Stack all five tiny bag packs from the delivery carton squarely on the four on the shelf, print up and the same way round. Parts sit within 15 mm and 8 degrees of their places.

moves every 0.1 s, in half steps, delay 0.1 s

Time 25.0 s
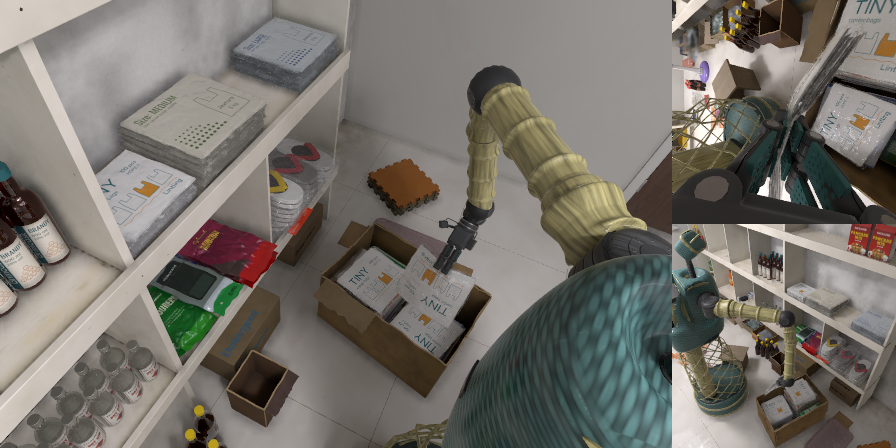C550 R612797460459577451549564559006e602638469

hold
R458478488499508502500
R418460479497518503500
R402452477497522503500
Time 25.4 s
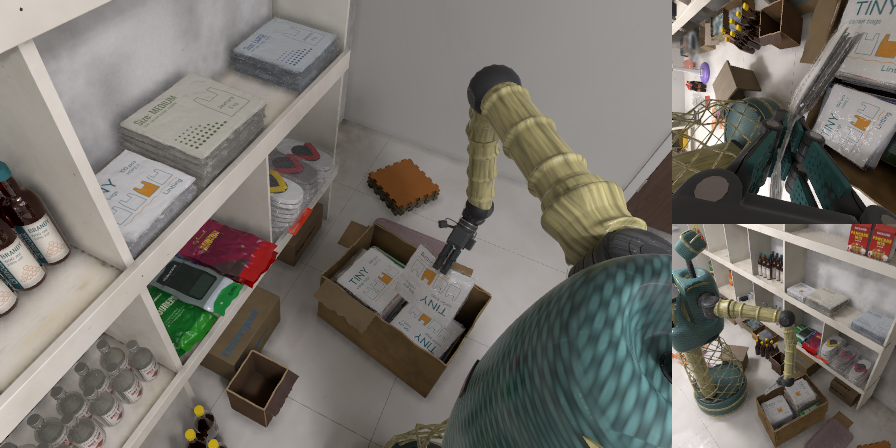C550 R606794459456576452551565557006e599633469

R406452477497522503500
R406452477496522505500e495450496
R404452478496522505500e500452496
R405454479496522505500e498454495
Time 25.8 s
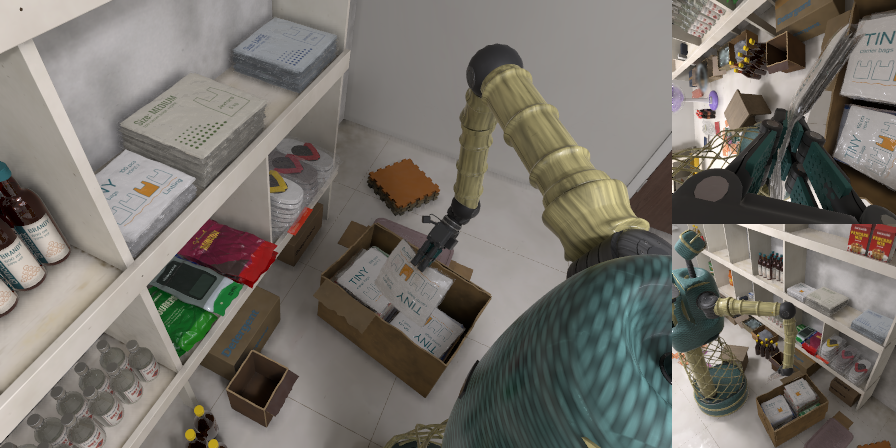C550 R587785454449574457557567547006e597624468

R405454479496520505500e502454494
R406452477498520506500e507456494
R406452477498522506500
R406452477498522506500
